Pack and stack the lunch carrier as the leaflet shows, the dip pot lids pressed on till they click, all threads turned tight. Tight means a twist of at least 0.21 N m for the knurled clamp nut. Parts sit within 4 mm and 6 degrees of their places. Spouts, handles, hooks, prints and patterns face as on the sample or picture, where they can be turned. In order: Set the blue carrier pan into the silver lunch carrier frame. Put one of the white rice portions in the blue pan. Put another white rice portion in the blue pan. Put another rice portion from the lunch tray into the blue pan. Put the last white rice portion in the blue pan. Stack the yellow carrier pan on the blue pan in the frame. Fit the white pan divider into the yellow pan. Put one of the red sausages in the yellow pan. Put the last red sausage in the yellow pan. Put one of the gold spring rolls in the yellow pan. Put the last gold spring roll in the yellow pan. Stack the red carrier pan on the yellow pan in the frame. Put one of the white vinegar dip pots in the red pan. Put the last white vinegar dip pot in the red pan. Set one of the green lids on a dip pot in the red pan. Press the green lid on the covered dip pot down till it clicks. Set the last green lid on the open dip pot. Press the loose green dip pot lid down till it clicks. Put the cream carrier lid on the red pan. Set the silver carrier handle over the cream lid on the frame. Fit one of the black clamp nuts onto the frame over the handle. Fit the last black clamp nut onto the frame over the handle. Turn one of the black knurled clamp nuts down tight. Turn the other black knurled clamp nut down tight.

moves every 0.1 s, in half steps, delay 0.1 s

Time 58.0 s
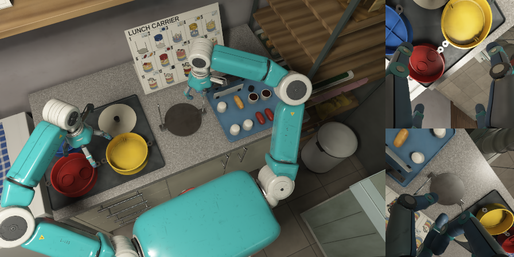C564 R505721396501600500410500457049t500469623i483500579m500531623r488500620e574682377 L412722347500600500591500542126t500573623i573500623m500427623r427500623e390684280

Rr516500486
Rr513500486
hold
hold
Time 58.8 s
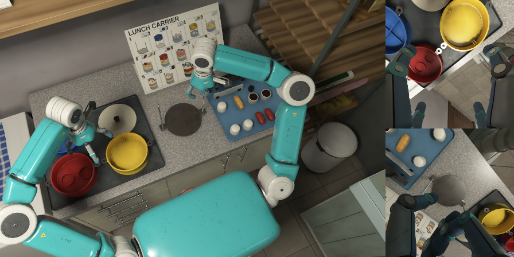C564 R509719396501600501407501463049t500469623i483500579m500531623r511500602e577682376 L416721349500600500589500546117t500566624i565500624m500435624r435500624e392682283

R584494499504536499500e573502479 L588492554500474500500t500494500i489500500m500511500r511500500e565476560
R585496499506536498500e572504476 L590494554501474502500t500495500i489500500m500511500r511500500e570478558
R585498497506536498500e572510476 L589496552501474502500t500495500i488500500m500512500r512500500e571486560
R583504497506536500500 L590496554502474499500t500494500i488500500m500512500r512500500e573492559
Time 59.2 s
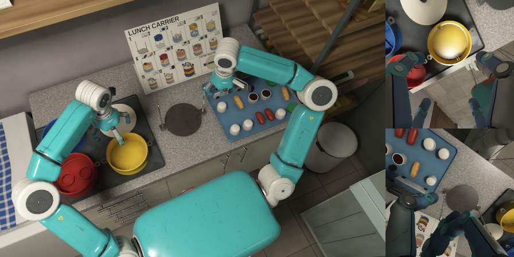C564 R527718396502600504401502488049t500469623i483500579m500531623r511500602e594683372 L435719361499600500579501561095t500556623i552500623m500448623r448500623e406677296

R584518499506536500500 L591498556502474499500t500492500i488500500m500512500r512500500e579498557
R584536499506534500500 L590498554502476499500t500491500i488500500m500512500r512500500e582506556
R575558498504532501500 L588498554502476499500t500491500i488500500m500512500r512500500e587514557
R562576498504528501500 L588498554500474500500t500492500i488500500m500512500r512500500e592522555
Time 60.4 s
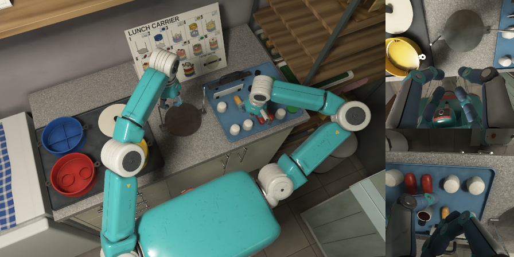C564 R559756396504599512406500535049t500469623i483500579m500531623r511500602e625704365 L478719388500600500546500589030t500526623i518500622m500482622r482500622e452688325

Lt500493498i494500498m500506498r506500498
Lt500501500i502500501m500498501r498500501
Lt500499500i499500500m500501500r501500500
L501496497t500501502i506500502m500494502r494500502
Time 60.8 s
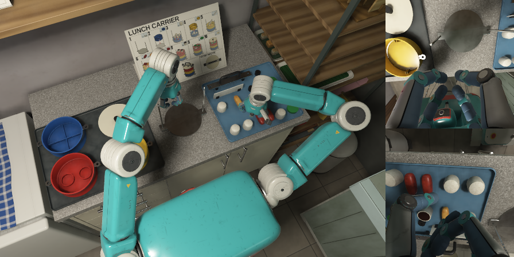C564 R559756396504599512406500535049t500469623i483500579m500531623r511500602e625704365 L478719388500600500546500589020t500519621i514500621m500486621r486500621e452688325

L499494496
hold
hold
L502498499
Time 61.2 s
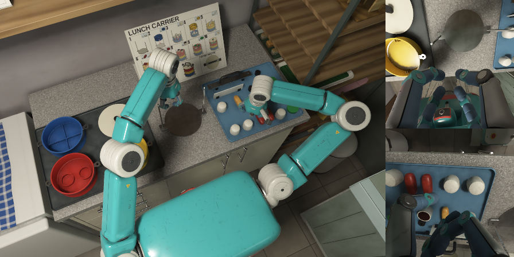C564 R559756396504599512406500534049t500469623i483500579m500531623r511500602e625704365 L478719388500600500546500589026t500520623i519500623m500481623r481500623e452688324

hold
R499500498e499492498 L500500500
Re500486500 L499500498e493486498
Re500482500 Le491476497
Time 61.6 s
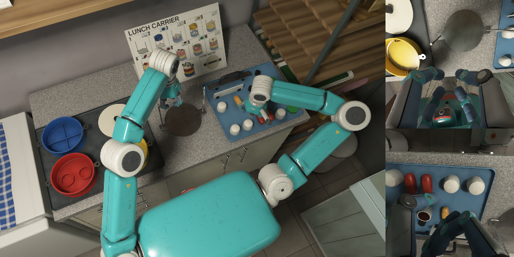C564 R559756396504599511406500535049t500469623i483500579m500531623r511500602e625704365 L478719388500600500546500589026t500520623i520500623m500480623r480500623e452688324

Re501476502 Le487472498
Re501472502 Le485468500
Re501468504 L500500500e487466500
Re499466504 Le487464500
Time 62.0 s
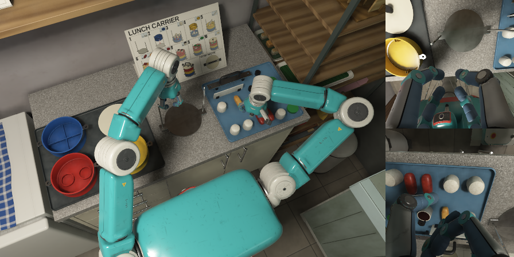C564 R559756396504599512406500534049t500469623i483500579m500531623r511500602e625699365 L478719388500600500546500589027t500520623i520500623m500480623r480500623e449682324

Re499466504 Le487464500
Re497466505 L499498498e488466502
R501498497e497466505 Le490468503
Re495466506 Le490468503
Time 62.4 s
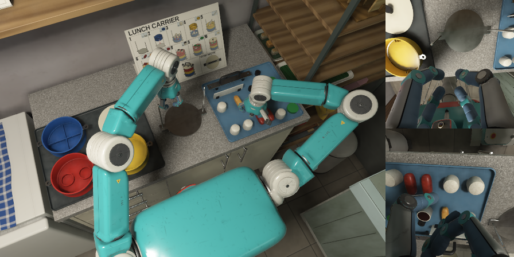C564 R559756396504599511406500535049t500469623i483500579m500531623r511500602e624691366 L478719388500600500546500589027t500520623i520500623m500480623r480500623e446674324

Re496464508 Le490468503
Re494468508 L499496498500500500500e493470504
R501496497e496474508 Le495478504
Re497482505 Le497486503
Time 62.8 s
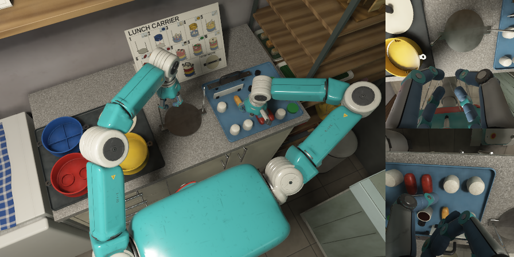C564 R559756396504599511406500535049t500469623i483500579m500531623r511500602e623683367 L478719388500600500546500589027t500520623i520500623m500480623r480500623e445667324

hold
R500496500
hold
L501494497
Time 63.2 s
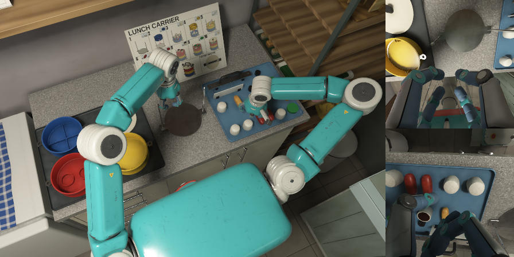C564 R559756396504599511406500534049t500469623i483500579m500531623r511500602e623681368 L478719388500600500546500589027t500520623i520500623m500480623r480500623e444665324

hold
hold
B499500500
B489500497
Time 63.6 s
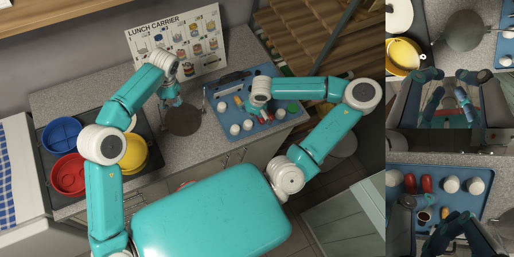C564 R559756396504599511406500534049t500469623i483500579m500531623r511500602e623681368 L478719388500600500546500589027t500520623i520500623m500480623r480500623e444665324

B474500494
B461500489
B454501485
B454501483
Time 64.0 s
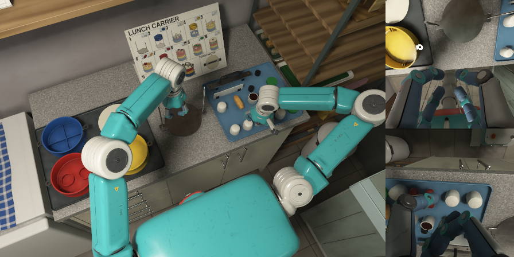C564 R565756383504599511407500536049t500469623i483500579m500531623r511500602e628681357 L485719376500600500547500588027t500520623i520500623m500480623r480500623e448665315

B460500485
B472500489
B488500490
B498500486
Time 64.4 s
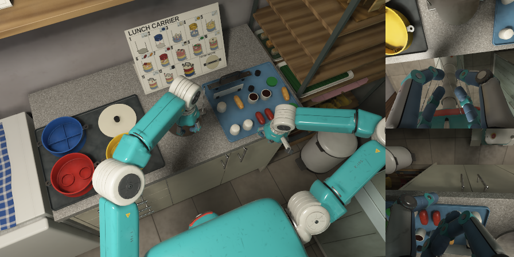C564 R575755368505599512408500538049t500469623i483500579m500531623r511500602e637681339 L494719363500600501550499587027t500520623i520500623m500480623r480500623e456665302

B503500477
B506500464
R504494492 L505494494 B509499453
B510497445
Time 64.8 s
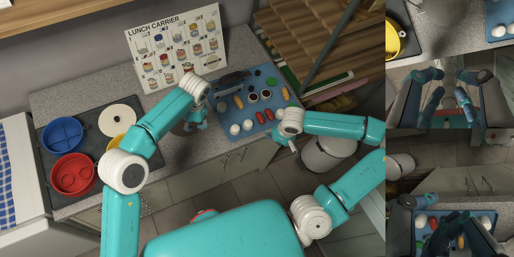C564 R583755365506599511411500546049t500469623i483500579m500531623r511500602e642681331 L502719367500600500557500582027t500520623i520500623m500480623r480500623e459665307

R501500504 B512495438
R501500502 L501500502 B513494433
B513492438
B512489448
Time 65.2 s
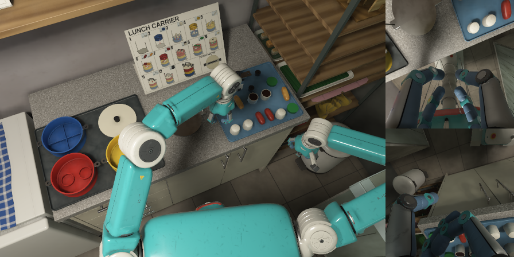C564 R602756353508599509424500565049t500469623i483500579m500531623r511500602e652681308 L524719374500600500574500567027t500520623i520500623m500480623r480500623e468665324

B512487449
B511486455
B509483469
B508482478
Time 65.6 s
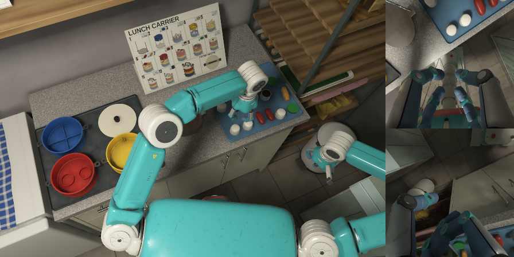C564 R615756343509599508436500577049t500469623i483500579m500531623r511500602e656681288 L541719376500600500584500554027t500520623i520500623m500480623r480500623e479665337

B507481486
R500498500 L499496498 B505480502
L497496499 B505480514
R497496499 B509480527
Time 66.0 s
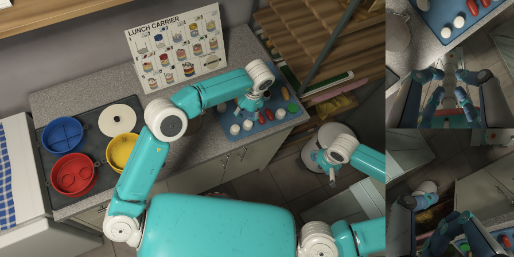C564 R617756342510599507439500579049t500469623i483500579m500531623r511500602e656681283 L544719377500600500586500551027t500520623i520500623m500480623r480500623e482665341

R499496498 B512481545
R501498502 L500498500 B515481568
L495500504500498500500 B517483582
R497498503 B519484594
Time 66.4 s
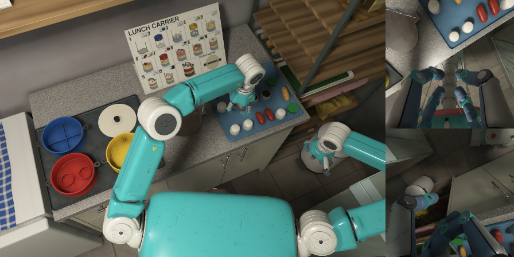C564 R611755354509599508432500574049t500469623i483500579m500531623r511500602e656681296 L536719383500600500582500558027t500520623i520500623m500480623r480500623e478665343

L498498501 B520486600
R498498501 B521489599
B520491596
B519493587
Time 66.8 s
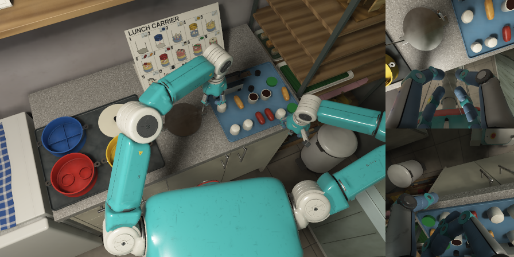C564 R593756380507599510418500557049t500469623i483500579m500531623r511500602e649681332 L513719392500600500566500575027t500520623i520500623m500480623r480500623e465665340

B518496572
B516498556
R502498499 L502498499 B512499541
R503498497 B507501523
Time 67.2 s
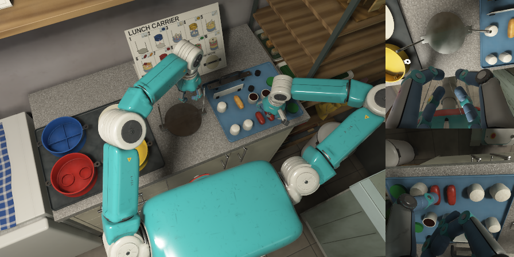C564 R574756398505599511409500542049t500469623i483500579m500531623r511500602e637681363 L494719395500600500552500585027t500520623i520500623m500480623r480500623e455665335

R505496494
L506494494500502500500
R503496495
hold
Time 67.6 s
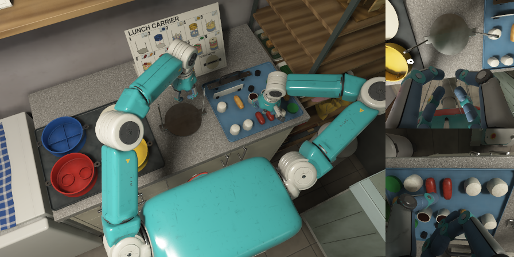C564 R572755400505599511408500539049t500469623i483500579m500531623r511500602e634681369 L491719395500600500551500586027t500520623i520500623m500480623r480500623e454665334

hold
hold
hold
hold
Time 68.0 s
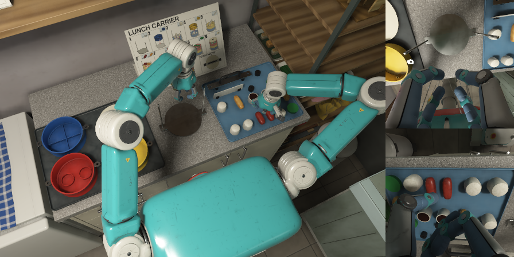C564 R572756400505599511408500539049t500469623i483500579m500531623r511500602e635681369 L491719396500600500551500586027t500520623i520500623m500480623r480500623e454665334

hold
R483488493 L481490493500502500500 B500500500
R464480484500498500500 L456484486500506500500
R435480474500496500500 L426484479500510500500
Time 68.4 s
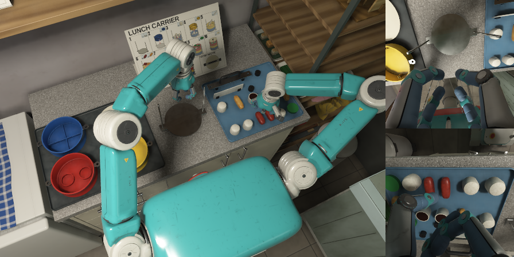C564 R570754399505599511408500539049t500469623i483500579m500531623r511500602e634681369 L489718395500600500552500586027t500520623i520500623m500480623r480500623e452664334

R415490468500496500500 L406490475500512500500
R410512467500496500500e407464552 L399492473500514500500
R417536469e403476551 L399494471500514500500
R440560477500498500500e415498549 L399494471500514500500
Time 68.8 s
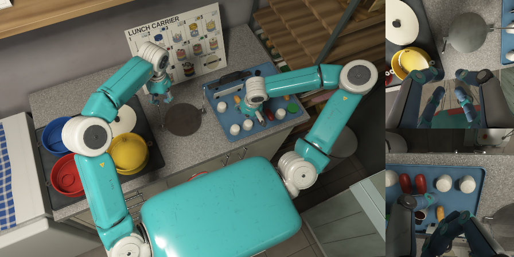C564 R552755393505599512407500536049t500469623i483500579m500531623r511500602e619673378 L468716390500600501560499580027t500520623i520500623m500480623r480500623e436660328

R464576484e433520546 L401496470500514500500
R483566493e458524534 L401496472500514500500
R497544497e479520519 L401496472500514500500
R501522497 L401496470500514500500
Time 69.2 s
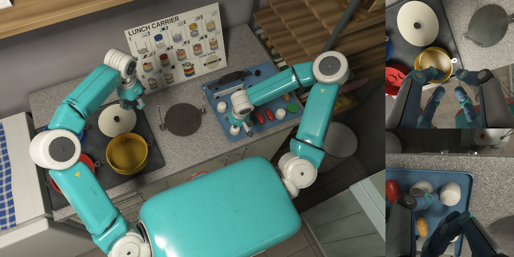C564 R544770390505599511407501536049t500469623i483500579m500531623r511500602e603676388 L446716384501600501568499574027t500520623i520500623m500480623r480500623e419659318

R501508497 L401496470500514500500e445508458
R502502499 L399496473500514500500e449508457
L399496473500514500500
L401498472501514502500
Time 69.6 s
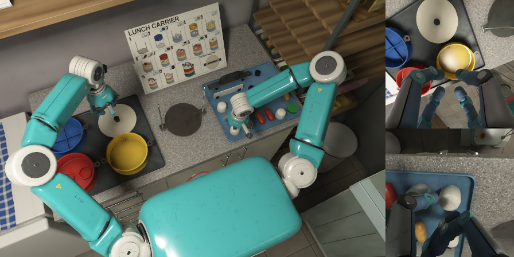C564 R545772390505599511407500536049t500469623i483500579m500531623r511500602e602677389 L424716378501600501575499566027t500520623i520500623m500480623r480500623e406661309

L399498473501514502500
L401498472500512500500
L401500472500512500500e469518468
L401508472501514502500e472518469
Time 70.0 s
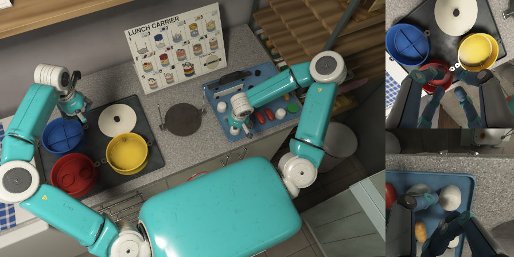C564 R545772390505599511407500536049t500469623i483500579m500531623r511500602e602677389 L402716372501600501581499558027t500520623i520500623m500480623r480500623e396666300

L402514474503514501500e473522473
L404526473500514500500
L406536475500514500500
L415550476500512500500
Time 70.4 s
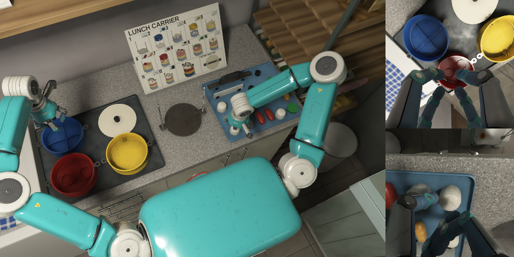C564 R545772390505599511407500536049t500469623i483500579m500531623r511500602e602677389 L380721366501600501587499549027t500520623i520500623m500480623r480500623e390671295

L425562479501510502500
L436574482503508501500
L447584485503508501500
L460592487500506500500e485532500
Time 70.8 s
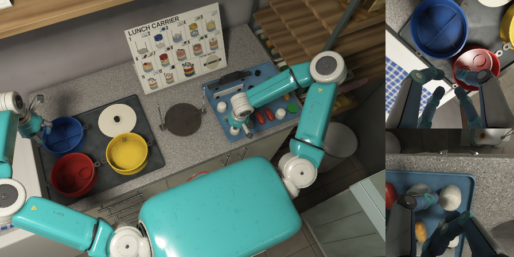C564 R545772390505599511407500536049t500469623i483500579m500531623r511500602e602677389 L364737362501600502590498543027t500520623i520500623m500480623r480500623e384679292

L472596492
L484598495
L491592497501502502500
L497570497
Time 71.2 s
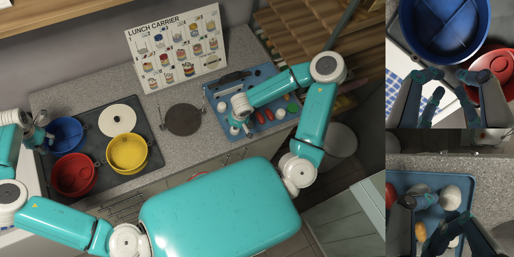C564 R545772390505599511407500536049t500469623i483500579m500531623r511500602e602677389 L358758360501600501591499541027t500520623i520500623m500480623r480500623e381687293

L501546497
L502522499
L502508499
L499500498
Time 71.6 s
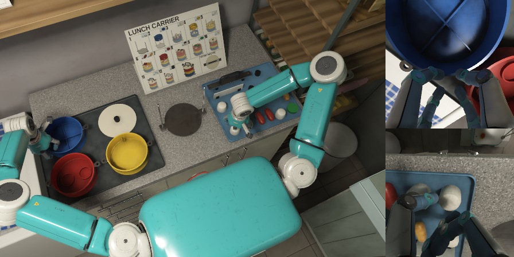C564 R545772390505599511407500536049t500469623i483500579m500531623r511500602e602677389 L358768360500600501592499540027t500520623i520500623m500480623r480500623e380692295

hold
hold
hold
L497508503
L492522507
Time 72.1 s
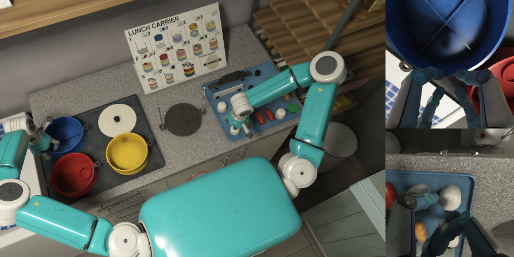C564 R545772390505599511407500536049t500469623i483500579m500531623r511500602e602677389 L358768360500600501592499540027t500520623i520500623m500480623r480500623e380692295

L493532504
L498534501
L501528497
L501520497502500499500e501504510
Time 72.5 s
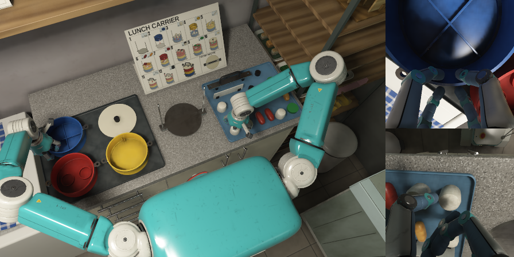C564 R545772390505599511407500536049t500469623i483500579m500531623r511500602e602677389 L357775361500600501592499540027t500520623i520500623m500480623r480500623e380695297

Le501500504
L500500500
hold
hold
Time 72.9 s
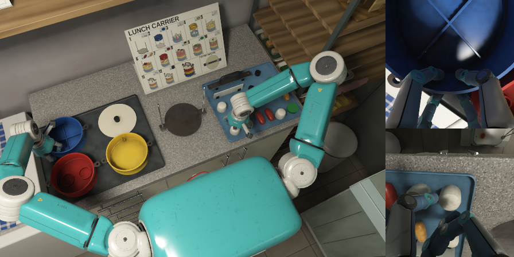C564 R545772390505599511407500536049t500469623i483500579m500531623r511500602e602677389 L357778361501600502592499540027t500520623i520500623m500480623r480500623e380696298

Lt500496500i497500501m500503501r503500501
Lt500495500i496500501m500504501r504500501
Lt500495500i495500500m500505500r505500500
Lt500495500i494500500m500506500r506500500
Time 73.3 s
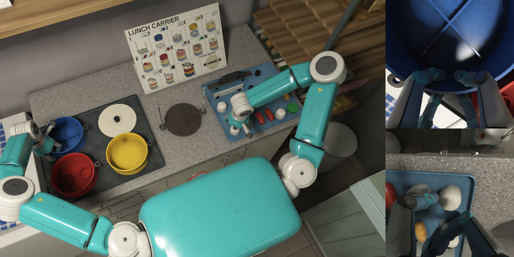C564 R545772390505599511407500536049t500469623i483500579m500531623r511500602e602677389 L357778361501600502592499540021t500517623i517500624m500483624r483500624e380696298

Lt500495500i494500500m500506500r506500500
Lt500495500i494500500m500506500r506500500
Lt500495499i494500499m500506499r506500499
Lt500494499i493500499m500506499r507500499
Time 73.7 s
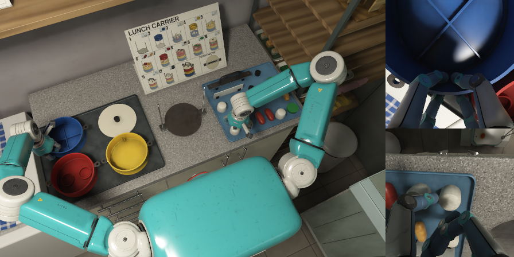C564 R545772390505599511407500536049t500469623i483500579m500531623r511500602e602677389 L357778361501600502592499540009t500511624i511500624m500489624r489500624e380696298

Lt500493496i489500494m500511494r511500494
Lt500481487i472500478m500529478r529500478
Lt500471474i461500458m500540457r540500457
Lt500469471i460500452m500541451r541500451
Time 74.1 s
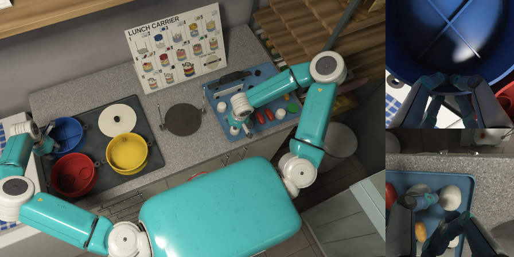C564 R545772390505599511407500536049t500469623i483500579m500531623r511500602e602677389 L357778361501600502592499540002t500508622i508500622m500492623r492500623e380696298

L502492499t500471472i460500453m500541452
L502470499t500472474
L502444499
L502416499m500541453
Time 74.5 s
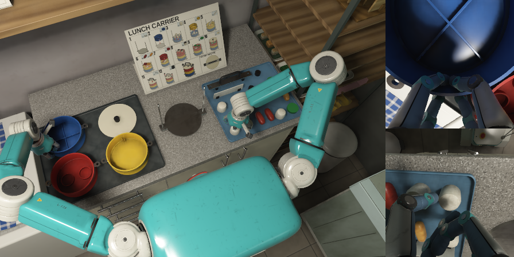C564 R544772390505599511407500536049t500469623i483500579m500531623r511500602e602677389 L357774361500600501592499540001t500506621i507500622m500492623r492500623e380695298

L504396499
L508388500
L515390502e514456490
L526392504
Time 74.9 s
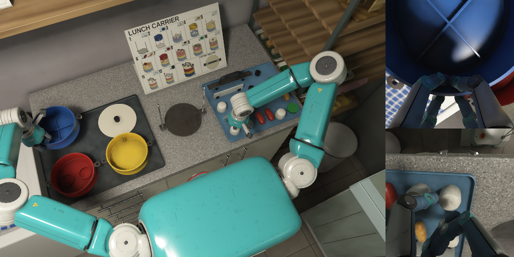C564 R545772390505599511407500536049t500469623i483500579m500531623r511500602e602677389 L358753362500600502592499540001t500506621i507500622m500492623r492500623e381688294

L537396505
L549402508
L560410511
L575422512
